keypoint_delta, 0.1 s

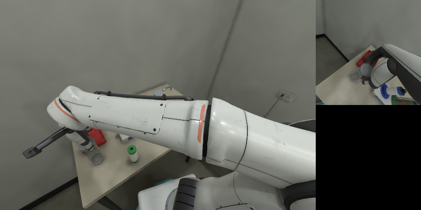R -302 446 265, 0 100 0, -79 0 62, 52, tips 22 29 176, 34 102 178, 9 102 178, -14 57 88, -30 57 79. Camera 609, 0 67 75, 100 0 0

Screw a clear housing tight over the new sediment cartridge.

R501476502489499509511499490t503540489i498481495m500479493r500501496l500501497
